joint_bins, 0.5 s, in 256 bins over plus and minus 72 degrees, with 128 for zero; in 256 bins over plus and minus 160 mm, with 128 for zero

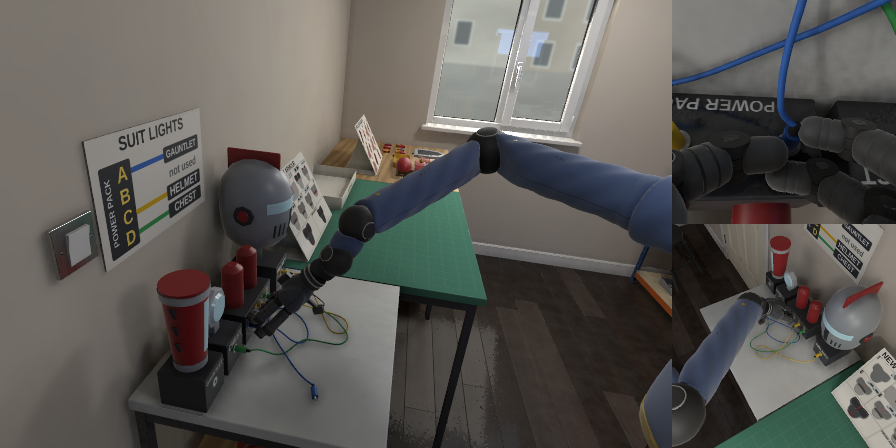R joints 94 49 -113 103 -33 -26 34, 944 -239 53, 66 19 -72, -19 98 7, 0, tips 0 -9 158, 15 19 163, -15 -1 157. Torso joints 666. Base. Camera 564 514 707, 23 -88 -41, -95 -29 8

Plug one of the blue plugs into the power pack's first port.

128 129 128 129 128 127 128 29 128 110 135 128 141 133 128 147 133 128 128 128 128
